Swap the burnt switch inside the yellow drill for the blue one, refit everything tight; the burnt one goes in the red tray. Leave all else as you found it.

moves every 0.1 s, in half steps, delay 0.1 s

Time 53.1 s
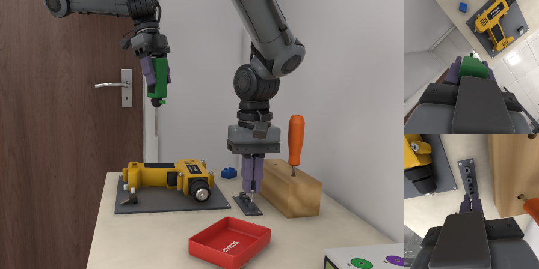C511 R531564433500600500599500517008e506455373 L477516510524595478436499423046e394454566

R500510500
hold
hold
hold
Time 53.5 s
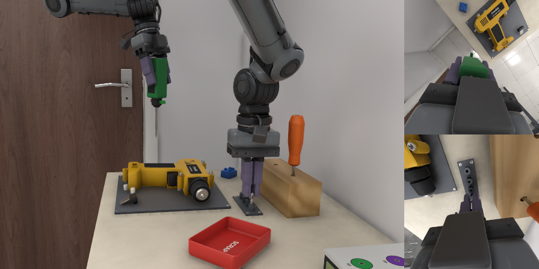C511 R531566433500600500599500517008e506456373 L477516510524595478436499423046e394454566

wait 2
R500510500
R500518500500500500510
R500514502
R500504502
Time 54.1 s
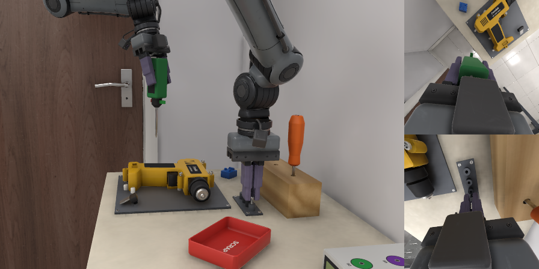C511 R531568433500600500599500517008e505457374 L477516510524595478436499423046e394454566

hold
hold
hold
hold
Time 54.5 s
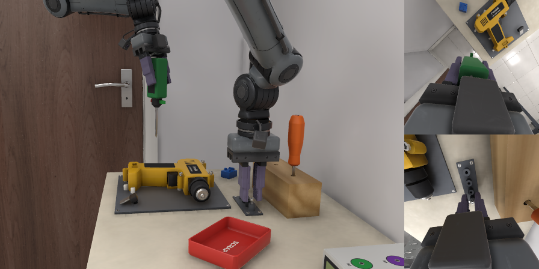C511 R531568433500600500599500517018e505457375 L477516510524595478436499423046e394454566

R498472500
R492446503500496500500
R483446509500478500500
R466462518500458500500e515484491
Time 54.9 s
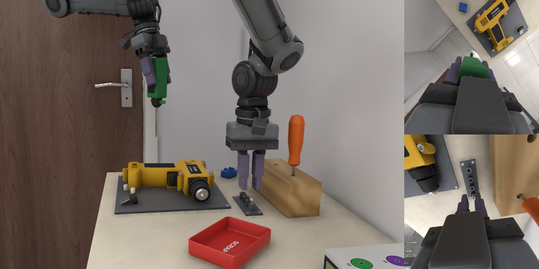C511 R530561433500600500598500520018e506455372 L477516509524594478436499423046e394454566

R450480527500440500500
R440492530500430500500
R435498535500426500500
R435500533500424500500
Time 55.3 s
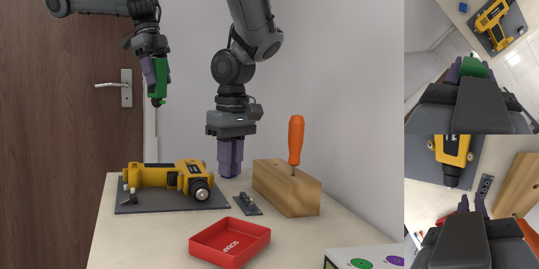C511 R519557439500600501578499562018e508453371 L477516510524595478436499423046e395454566

R435500533500424500500
R435500533500426500500
R435500535500426500500
R435502533498426500500e516500546
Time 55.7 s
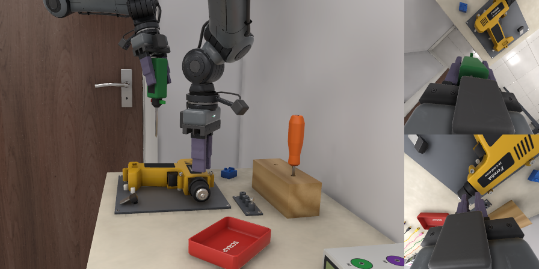C511 R504557447500600501532499595018e510454377 L477516510524595478436499423046e395454566

R442508530498432500500
R452514526500442500500
R472510515500466500500
R490502504
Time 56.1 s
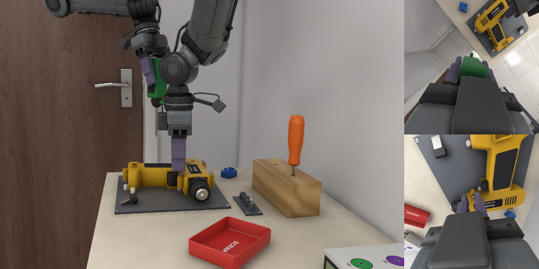C511 R492559453500600500485500599018e513454387 L477516510524595478436499423046e394454566

R500500500
R500500500500500502500
hold
hold
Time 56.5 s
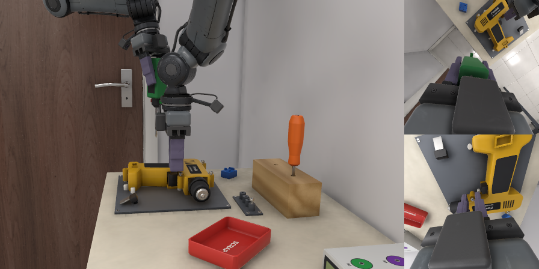C511 R492559453500600500483500598018e513454388 L477516510524595478436499423046e394454566

R500500500
hold
R500502500
R500514500
R500524500
R500518500
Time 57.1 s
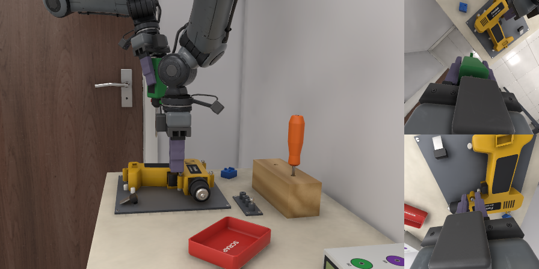C511 R492560453500600500483500599018e512455388 L477516510524595478436499423046e394454566

R500506502
hold
R500500500500500498482
hold
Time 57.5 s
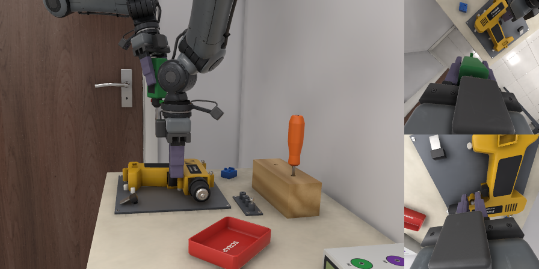C511 R492563453499600500483500599018e512455389 L477516510524595478436499423046e394454566

hold
hold
hold
hold
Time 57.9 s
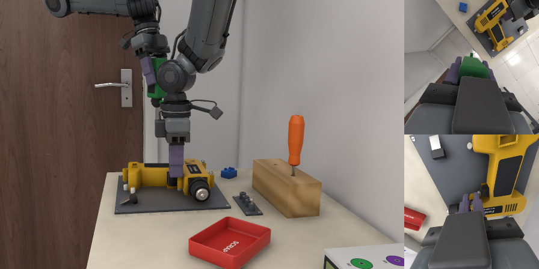C511 R492563453500600500483500599009e512456389 L477516510524595478436499423046e394454566

hold
R502492500
R502484500
R500488500
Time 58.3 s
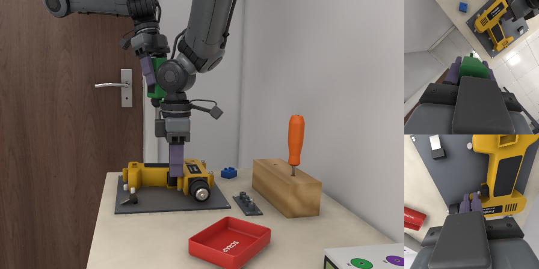C511 R492562453500600500483500599008e512455389 L477516510524595478436499423046e394454566

hold
hold
hold
R500486500
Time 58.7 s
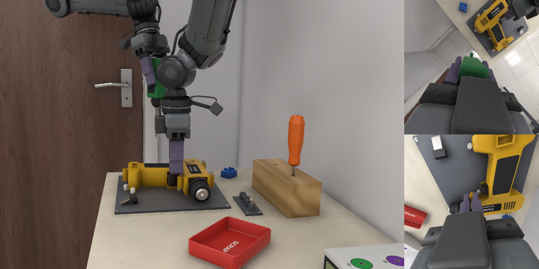C511 R492560453500600500483500599008e512455388 L477516510524595478436499423046e394454566

R500474500
R502468500
R504470499500506502500
R525482492500530502500
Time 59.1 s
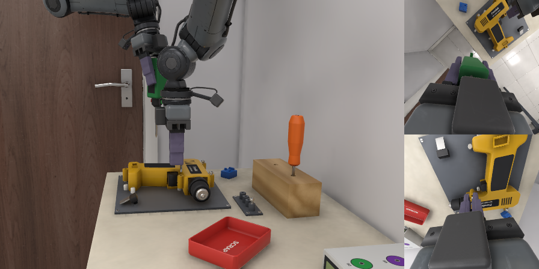C511 R492555453500600500483500599008e513454387 L477516510524595478436499423046e394454566

R548496482500554500500
R557500478500566500500
R557500478500568500500
R557500478500568498500
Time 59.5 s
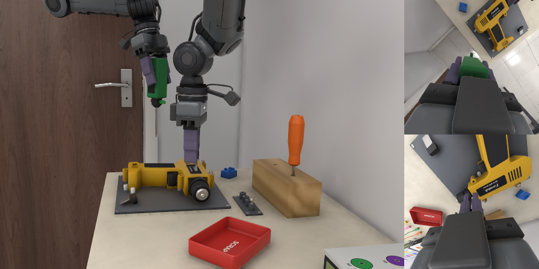C511 R502553449500600500524500597008e512453381 L477516510524595478436499423046e394454566

R557500478500566498500
R557500478500566500500e497496480
R557500478500568500500
R557500478500568500500
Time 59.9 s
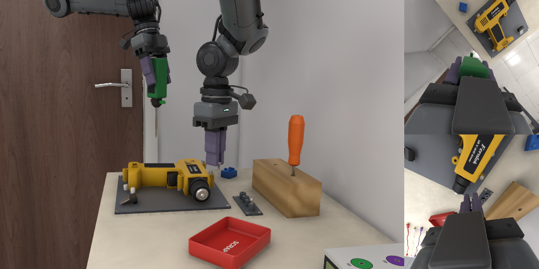C511 R515553444500600500569500573008e510453376 L477516510524595478436499423046e394454566

R555502479500566500500
R552506481500566500500
R546514484500564500500
R533530488500540498500
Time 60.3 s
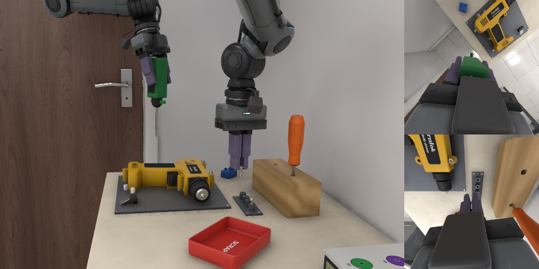C511 R526554440500600500596500529008e509454374 L477516510524595478436499423046e394454566

R521542492500516498500
R508530497
hold
R500500500
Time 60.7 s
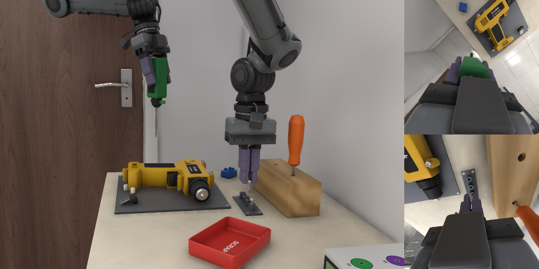C511 R530561439500600500599500517008e507456376 L477516510524595478436499423046e394454566

hold
hold
R500510500
R500518500
R500518502
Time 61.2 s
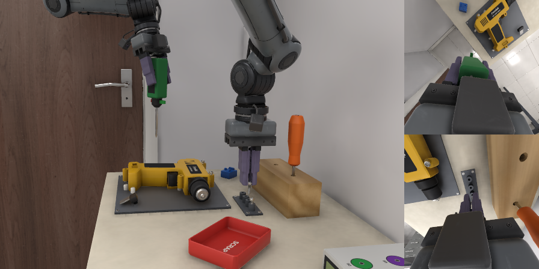C511 R530562438500600500599500517008e507456376 L477516510524595478436499423046e394454566

R502512502
R502510500
R500510500
hold
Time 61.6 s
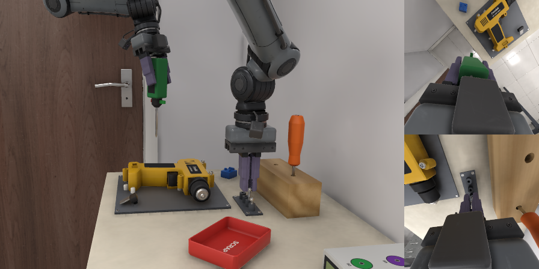C511 R530565438500600500599500517008e507457378 L477516510524595478436499423046e394454566

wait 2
R500500500
hold
R500506500
R500514500
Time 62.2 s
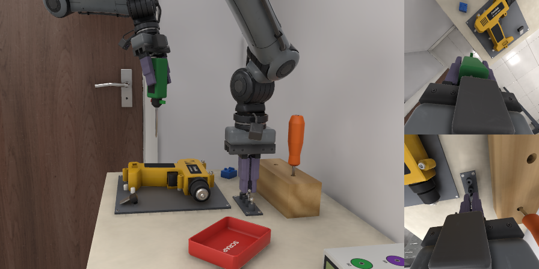C511 R530566439500600500599500517008e506457378 L477516510524595478436499423046e394454566

R500516500500500500510
hold
hold
hold
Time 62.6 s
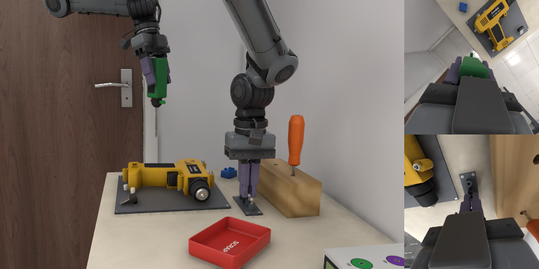C511 R530568438500600500599500517008e506458379 L477516510524595478436499423046e394454566

hold
hold
hold
hold
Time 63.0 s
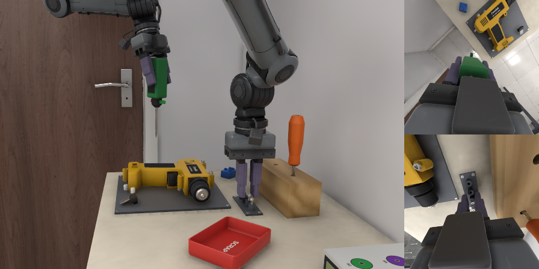C511 R530568438500600500599500517018e506458379 L477516510524595478436499423046e394454566

hold
R498472502
R495446505500504500500
R492448512500522500500e503492483
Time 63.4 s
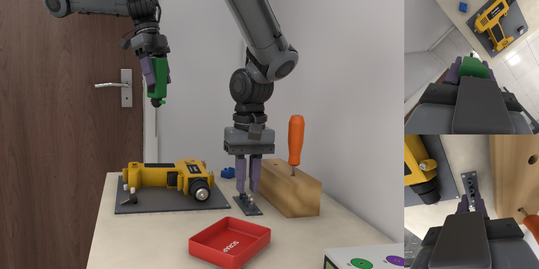C511 R530564439500600500599500517018e506457378 L477516510524595478436499423046e394454566

R485464519500540502500
R480480524500558500500
R476490526500570500500
R474498527500576500500
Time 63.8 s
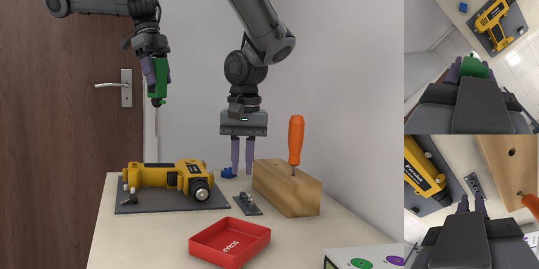C511 R526557443500600500598500482018e505458376 L477516510524595478436499423046e395454566

R475500531500576500500
R473500531500576500500
R473500531500576500500
R473500531500576500500
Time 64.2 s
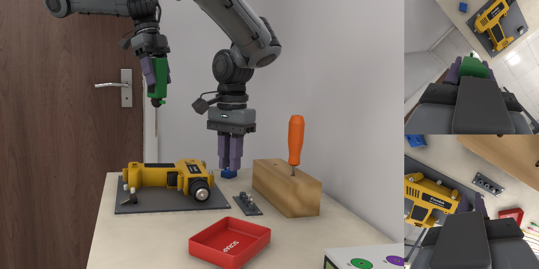C511 R520557449500600500572500431018e497465380 L477516510524595478436499423046e395454566

R473502531500574500500e461524521
R474508529500568500500
R481514521500558500500
R488510512500534500500
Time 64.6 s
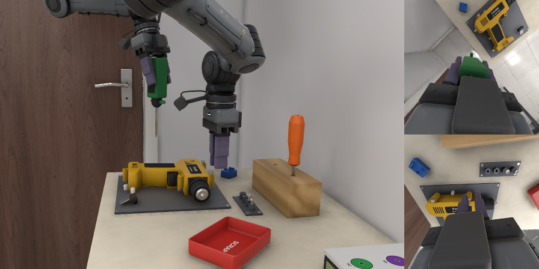C511 R515558456500600500527500404018e488470385 L477516510524595478436499423046e395454566

hold
hold
hold
hold
R500514500
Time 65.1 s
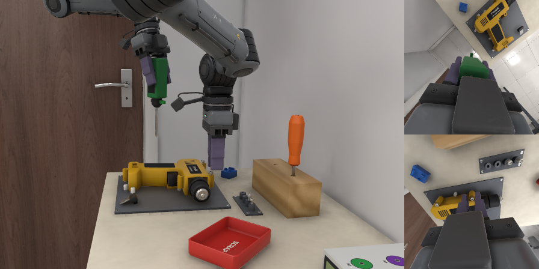C511 R514559457500600500517500401018e485472386 L477516510524595478436499423046e395454566

R500526502502500500482
R500520500
hold
hold
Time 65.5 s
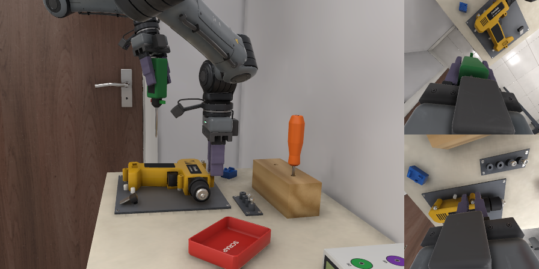C511 R514562457500600501517501401018e485471386 L477516510524595478436499423046e395454566

hold
hold
hold
R500492500
R500484500
